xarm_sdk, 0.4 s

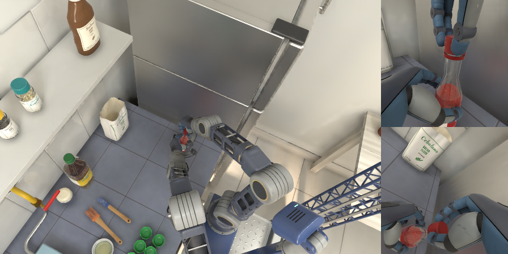R 518 -342 905, -1 0 -100, 92 -40 0, 19, tips 13 20 104, 19 49 105, 5 54 105, -9 34 54. L 511 -343 811, -27 -74 -61, -93 37 -3, 39, tips 13 -17 104, 19 -69 107, 5 -68 105, -9 -36 47. Camera 352 223 2022, 12 -47 -88, -90 -43 10
right.set_servo_cartesian([518.2, -342.5, 905.2, -179.7, 0.1, 66.7])
right.set_gripper_position(203)
right.move_thumb(12.8, 20.1, 104.1)
right.move_index(19.4, 49.3, 104.7)
right.move_middle(5.0, 54.5, 105.2)
right.move_ring(-8.6, 34.0, 54.2)
left.set_servo_cartesian([511.4, -342.9, 810.7, -176.7, -52.1, -114.3])
left.set_gripper_position(407)
left.move_thumb(12.7, -17.5, 104.2)
left.move_index(18.7, -69.4, 107.2)
left.move_middle(5.2, -68.0, 105.2)
left.move_ring(-8.6, -36.4, 46.8)

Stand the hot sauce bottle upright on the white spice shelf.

right.set_servo_cartesian([518.6, -344.0, 905.4, -180.0, -0.1, 39.4])
right.set_gripper_position(26)
right.move_thumb(14.8, 39.1, 98.2)
right.move_index(18.5, 42.0, 101.5)
right.move_middle(4.9, 42.6, 100.3)
right.move_ring(-8.6, 34.1, 50.9)
left.set_servo_cartesian([511.5, -342.7, 810.4, -176.8, -52.1, -114.2])
left.set_gripper_position(247)
left.move_thumb(12.4, -42.5, 96.9)
left.move_index(18.4, -67.5, 107.2)
left.move_middle(4.2, -45.6, 98.3)
left.move_ring(-8.6, -36.5, 46.8)
